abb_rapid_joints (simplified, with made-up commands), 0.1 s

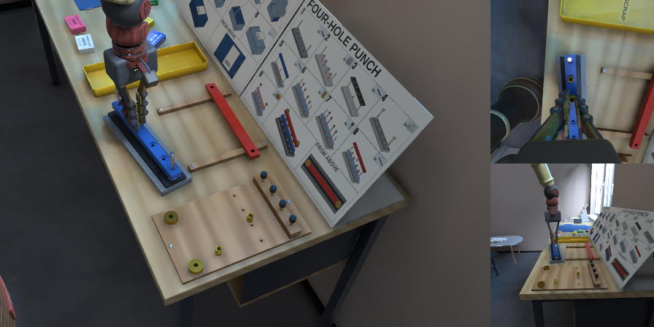R joints -36 47 37 69 0 27 -60, 536 363 70, 0 0 -100, 99 10 0, 9. Torso joints 404. Camera 264 -408 869, 39 52 -76, 85 -51 9
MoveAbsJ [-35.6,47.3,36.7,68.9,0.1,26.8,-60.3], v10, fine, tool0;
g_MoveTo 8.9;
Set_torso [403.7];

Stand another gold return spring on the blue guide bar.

MoveAbsJ [-35.6,47.2,36.8,68.9,0.1,26.8,-60.3], v10, fine, tool0;
g_MoveTo 23.1;
